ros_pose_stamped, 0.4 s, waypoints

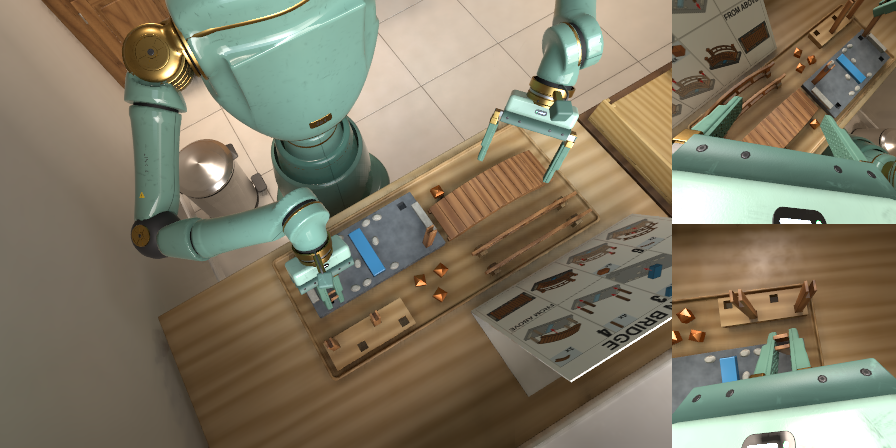R 561 -162 124, 53 -9 -84, 9 -98 16, 16. L 512 250 203, 39 -48 -79, -78 -62 -1, 110. Base. Camera 715 -136 923, -34 6 -94, 45 89 -11
right_pose: {position: {x: 0.5608, y: -0.1625, z: 0.1236}, orientation: {x: 0.957, y: 0.066, z: 0.275, w: 0.067}}
right_gripper: {position: 0.0156}
left_pose: {position: {x: 0.5119, y: 0.2503, z: 0.2031}, orientation: {x: 0.850, y: -0.413, z: 0.295, w: 0.139}}
left_gripper: {position: 0.1100}
base: {forward: 0.0000, left: 0.0000, turn_left: 0.000}

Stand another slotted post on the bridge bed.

right_pose: {position: {x: 0.5606, y: -0.1610, z: 0.1121}, orientation: {x: 0.957, y: 0.066, z: 0.275, w: 0.067}}
right_gripper: {position: 0.0000}
left_pose: {position: {x: 0.5124, y: 0.2502, z: 0.2027}, orientation: {x: 0.850, y: -0.413, z: 0.295, w: 0.141}}
base: {forward: 0.0001, left: 0.0002, turn_left: -0.001}
